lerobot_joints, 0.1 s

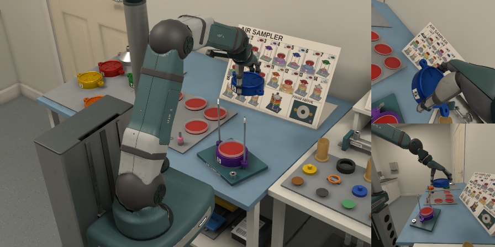R joints -97 24 95 24 0, -33 611 251, 0 1 -100, -13 99 1, 96, tips 15 -2 126, 21 114 118, 4 114 121. Torso joints 670. Base. Camera 728 -625 1085, -53 64 -56, 79 61 -6
{"j1.pos": -97.4, "j2.pos": 24.4, "j3.pos": 94.5, "j4.pos": 23.8, "j5.pos": 0.1, "grip.pos": 100, "thumb_x.pos": 15.2, "thumb_y.pos": -1.7, "thumb_z.pos": 125.7, "index_x.pos": 21.0, "index_y.pos": 114.0, "index_z.pos": 118.4, "middle_x.pos": 3.9, "middle_y.pos": 113.7, "middle_z.pos": 121.4, "t1.pos": 670.0, "forward.pos": 0.0, "left.pos": 0.0, "turn_left.pos": 0.0}

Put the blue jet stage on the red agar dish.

{"j1.pos": -97.5, "j2.pos": 24.3, "j3.pos": 94.5, "j4.pos": 23.8, "j5.pos": 0.1, "grip.pos": 89, "thumb_x.pos": 15.4, "thumb_y.pos": 34.8, "thumb_z.pos": 125.8, "index_x.pos": 19.0, "index_y.pos": 91.2, "index_z.pos": 124.3, "middle_x.pos": 5.2, "middle_y.pos": 96.0, "middle_z.pos": 123.9, "t1.pos": 670.1, "forward.pos": 10.3, "left.pos": 0.0, "turn_left.pos": -0.2}
